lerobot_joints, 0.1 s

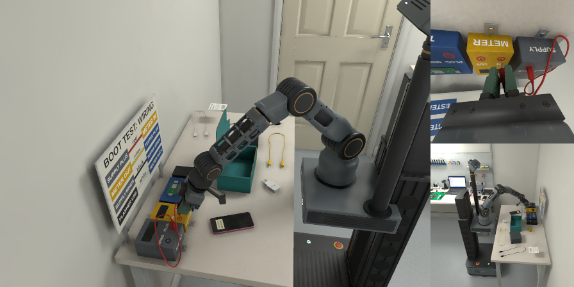R joints -32 39 88 -15 25 26, 585 305 910, 47 16 -87, -32 95 1, 13. Torso joints 463. Base. Camera 306 1020 1682, 18 -81 -56, -98 -19 -4
{"j1.pos": -32.1, "j2.pos": 39.1, "j3.pos": 87.9, "j4.pos": -15.1, "j5.pos": 24.8, "j6.pos": 25.7, "grip.pos": 14, "t1.pos": 463.1, "forward.pos": 0.0, "left.pos": 0.0, "turn_left.pos": 0.0}

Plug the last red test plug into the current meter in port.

{"j1.pos": -32.1, "j2.pos": 39.1, "j3.pos": 87.9, "j4.pos": -15.2, "j5.pos": 24.9, "j6.pos": 25.7, "grip.pos": 0, "t1.pos": 463.2, "forward.pos": 0.0, "left.pos": 0.0, "turn_left.pos": 0.0}
